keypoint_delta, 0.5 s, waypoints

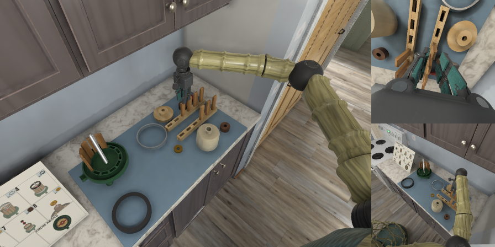R -9 749 772, 1 100 0, -72 0 70, 26. Base. Camera 923, 0 78 63, 100 0 0

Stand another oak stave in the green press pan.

R502503502501500501501500501 B500500500
